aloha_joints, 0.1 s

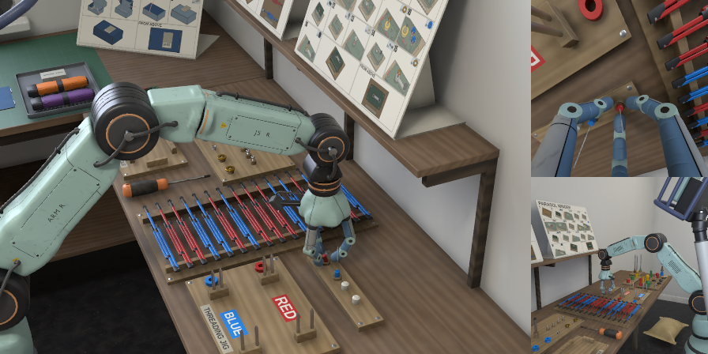R joints 7 24 74 1 68 -38, 579 -64 25, 0 -1 -100, 86 52 0, 22, tips 0 -19 146, 17 9 147, -16 9 146. Torso joints 25. Base. Camera 73 -1149 952, 29 80 -53, 93 -36 -4
[0.116, 0.421, 1.286, 0.020, 1.187, -0.664, 0.15, 0.000, -0.019, 0.146, 0.017, 0.009, 0.147, -0.016, 0.009, 0.146, 0.025, 0.000, 0.000, 0.000]

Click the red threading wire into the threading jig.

[0.116, 0.421, 1.286, 0.020, 1.187, -0.664, 0.11, 0.000, -0.015, 0.146, 0.013, 0.007, 0.147, -0.012, 0.007, 0.146, 0.025, 0.000, 0.000, 0.000]
